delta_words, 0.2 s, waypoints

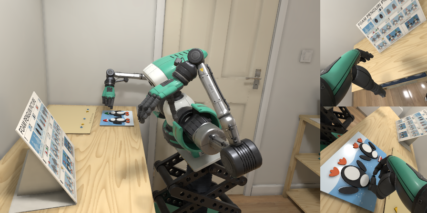R -267 518 1567, 0 100 -1, 13 -1 -99, 0, tips 18 37 106, 18 59 108, 6 44 69, -10 41 61, -21 40 55. L 14 288 819, -1 100 0, 95 1 31, 96, tips 15 12 123, 21 -106 124, 4 -106 125, -13 -107 122, -28 -104 102. Base. Camera 561, 2 29 96, 100 -7 0

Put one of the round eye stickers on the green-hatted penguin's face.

R right 5 down 2 away 2 tipaway 0t500501500i500499499m500500500r500500500l500500500 L left 1 B500500500
